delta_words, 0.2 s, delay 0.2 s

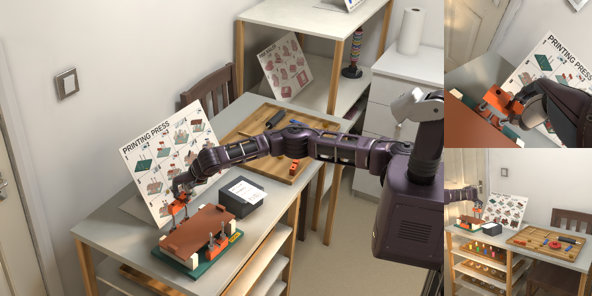R -121 1012 1245, -2 100 -3, -80 0 60, 16, tips 13 25 104, 20 54 105, 5 54 105, -8 35 47, -18 35 43. Base. Camera 1153, 0 55 84, 100 0 0

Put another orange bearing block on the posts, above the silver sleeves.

R down 2 near 1 tipnear 1 cw 1 tipleft 2 close 15t501509498i499494498m500495498r500500500l500500500
